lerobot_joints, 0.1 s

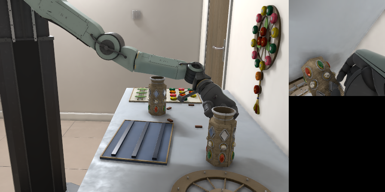R joints -51 48 32 -66 -59 -28, 718 429 106, 73 -67 -13, 51 66 -56, 9, tips 22 36 129, 23 77 131, 8 52 89, -13 48 79. Torso joints 644. Camera 1261 -188 431, -82 50 -29, 52 85 1
{"j1.pos": -50.7, "j2.pos": 48.3, "j3.pos": 31.8, "j4.pos": -65.6, "j5.pos": -58.6, "j6.pos": -28.2, "grip.pos": 8, "thumb_x.pos": 22.2, "thumb_y.pos": 36.1, "thumb_z.pos": 128.9, "index_x.pos": 23.5, "index_y.pos": 76.9, "index_z.pos": 130.8, "middle_x.pos": 7.6, "middle_y.pos": 52.3, "middle_z.pos": 89.0, "ring_x.pos": -13.5, "ring_y.pos": 48.4, "ring_z.pos": 79.3, "t1.pos": 643.7}

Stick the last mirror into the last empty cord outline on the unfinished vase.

{"j1.pos": -53.2, "j2.pos": 46.2, "j3.pos": 39.6, "j4.pos": -63.1, "j5.pos": -63.3, "j6.pos": -32.8, "grip.pos": 20, "thumb_x.pos": 22.2, "thumb_y.pos": 26.0, "thumb_z.pos": 129.5, "index_x.pos": 22.5, "index_y.pos": 87.0, "index_z.pos": 130.3, "middle_x.pos": 7.4, "middle_y.pos": 52.3, "middle_z.pos": 88.7, "ring_x.pos": -13.5, "ring_y.pos": 48.4, "ring_z.pos": 79.4, "t1.pos": 643.7}
